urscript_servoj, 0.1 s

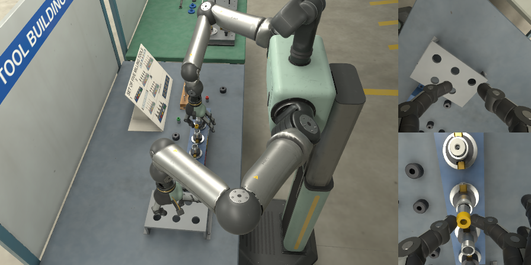R joints 94 36 -117 118 -66 -9 -9, 421 -161 175, 0 0 -100, -100 3 0, 14, tips 0 -18 145, 23 78 145, 0 14 147, -23 78 145. L joints 122 63 -124 118 -78 9 -7, 452 350 315, 1 0 -100, 85 52 1, 32, tips 0 26 145, 23 -103 129, 0 -24 146, -23 -102 129. Torso joints 898. Base. Camera 259 891 1346, 9 -65 -75, -99 -9 -5
servoj([1.6426, 0.6263, -2.0389, 2.0670, -1.1598, -0.1509, -0.1492]) # right
rq_move(227) # right
set_thumb([0.000, -0.018, 0.145]) # right
set_index([0.023, 0.078, 0.145]) # right
set_middle([0.000, 0.014, 0.147]) # right
set_ring([-0.023, 0.078, 0.145]) # right
servoj([2.1295, 1.0988, -2.1685, 2.0583, -1.3681, 0.1650, -0.1185]) # left
rq_move(191) # left
set_thumb([0.000, 0.026, 0.145]) # left
set_index([0.023, -0.103, 0.129]) # left
set_middle([0.000, -0.024, 0.146]) # left
set_ring([-0.023, -0.102, 0.129]) # left
set_torso([0.898])
set_base([0.000, 0.000, 0.0000])

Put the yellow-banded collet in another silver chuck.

servoj([1.6348, 0.6244, -2.0417, 2.0623, -1.1548, -0.1585, -0.1527]) # right
rq_move(255) # right
set_thumb([0.000, -0.011, 0.142]) # right
set_index([0.023, 0.079, 0.145]) # right
set_middle([0.000, 0.002, 0.142]) # right
set_ring([-0.023, 0.079, 0.145]) # right
rq_move(190) # left
set_index([0.023, -0.103, 0.128]) # left
set_base([0.000, 0.000, 0.0003])
